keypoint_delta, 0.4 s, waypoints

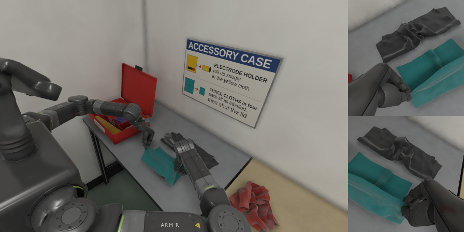R 45 666 537, -39 92 -7, 63 32 71, 0, tips 16 48 121, 20 57 126, 4 52 124, -13 49 122, -28 51 109. L -116 667 692, -6 92 -39, -68 -33 -66, 0, tips 11 -42 125, 18 -52 126, 4 -49 126, -12 -47 121, -27 -49 110. Base. Camera 1559, 3 55 83, 100 -5 0

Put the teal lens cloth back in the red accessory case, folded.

R541530548476481473474487471t502514494i500484494m500496498r500500500l500500500 L544530550476481476474487474t507472489i502517493m501508496r500500500l500500500 B500500500
